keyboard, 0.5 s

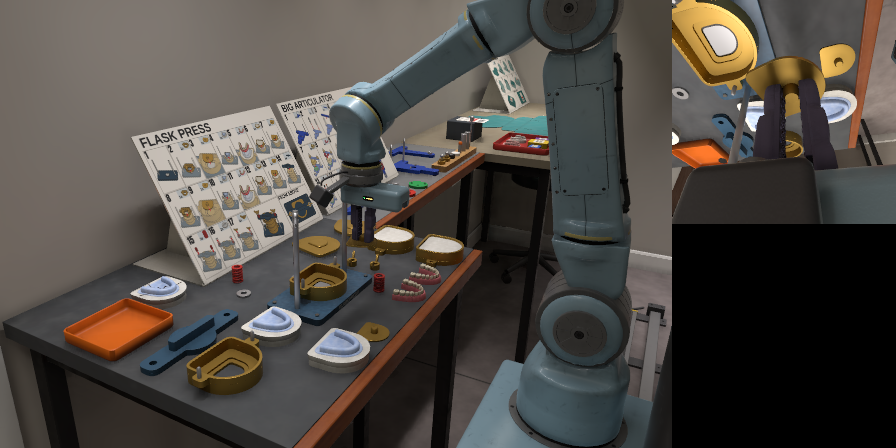R 41 346 880, 0 100 0, 86 0 -51, 11. Camera 483, 0 35 94, 100 0 0

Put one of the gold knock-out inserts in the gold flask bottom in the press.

> a58 r6 w38 e9 x11
